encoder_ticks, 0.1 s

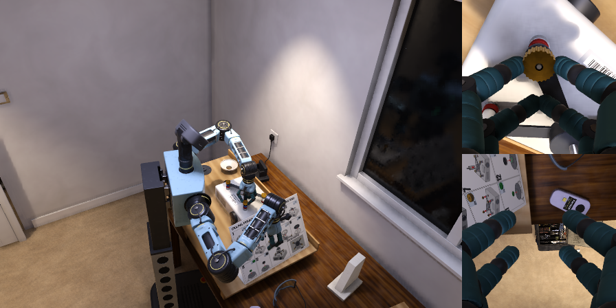R joints 111 90 -83 123 106 -113 114, 335 -371 404, 0 0 -100, 20 -98 0, 38, tips 19 -27 131, 19 28 131, -19 27 131, -19 -27 131. L joints 95 32 -101 116 -90 81 -136, 380 61 230, 0 0 -100, -77 64 0, 20, tips 19 18 130, 19 -18 131, -19 -5 126, -19 5 126. Torso joints 757. Base. Camera -115 -1277 1607, 23 77 -60, 96 -27 3
3310,3075,1105,3451,3253,759,3350,38,19,-27,131,19,28,131,-19,27,131,-19,-27,131,3126,2411,899,3367,1023,2964,503,20,19,18,130,19,-18,131,-19,-5,126,-19,5,126,757,0,0,2048

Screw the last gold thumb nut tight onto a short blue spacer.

3309,3077,1103,3453,3251,762,3349,39,19,-27,131,19,28,131,-19,27,131,-19,-27,131,3138,2406,882,3362,1029,2946,398,5,18,-4,121,20,18,110,-19,14,114,-19,-15,113,759,0,0,2048
